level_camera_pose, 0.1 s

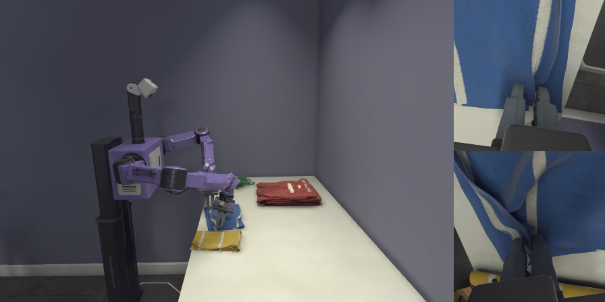R -56 631 1309, -26 97 1, 97 26 -2, 10. L -112 641 1549, 0 100 0, -100 0 2, 14. Base. Camera 1456, -1 21 98, 100 3 0
R486658577474597501597526498010 L472660637500600500400500502014 B500500500

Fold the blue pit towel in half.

R485658577474597501597526498007 L471660637500600500400500502010
